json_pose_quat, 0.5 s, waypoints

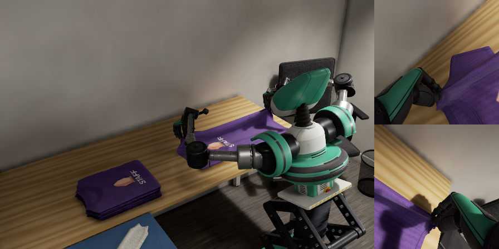R 650 -319 95, 1 1 -100, 100 -1 1, 0, tips 16 37 125, 21 51 126, 4 47 125, -13 47 122, -28 48 109. L 664 279 95, 1 2 -100, -100 3 -1, 0, tips 15 -38 125, 21 -51 126, 4 -50 126, -13 -47 122, -28 -49 110. Base. Camera -885 1182 1209, 74 -44 -50, -53 -85 -4
{"right": {"position": [0.650, -0.319, 0.095], "rotation": [0.003, 0.711, 0.703, 0.006], "gripper": 0.000, "thumb": [0.016, 0.037, 0.125], "index": [0.021, 0.051, 0.126], "middle": [0.004, 0.047, 0.125], "ring": [-0.013, 0.047, 0.122], "little": [-0.028, 0.048, 0.109]}, "left": {"position": [0.664, 0.279, 0.095], "rotation": [0.010, -0.697, 0.717, 0.005], "gripper": 0.000, "thumb": [0.015, -0.038, 0.125], "index": [0.021, -0.051, 0.126], "middle": [0.004, -0.050, 0.126], "ring": [-0.013, -0.047, 0.122], "little": [-0.028, -0.049, 0.110]}, "base": [0.000, 0.000, 0.000]}

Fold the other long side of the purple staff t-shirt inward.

{"right": {"position": [0.599, -0.319, 0.137], "rotation": [0.001, 0.711, 0.703, 0.005], "thumb": [0.020, 0.076, 0.104], "index": [0.019, 0.029, 0.115], "middle": [0.005, 0.037, 0.120]}, "left": {"position": [0.614, 0.280, 0.137], "rotation": [0.008, -0.697, 0.717, 0.006], "thumb": [0.021, -0.078, 0.103], "index": [0.019, -0.027, 0.115], "middle": [0.005, -0.039, 0.120]}}
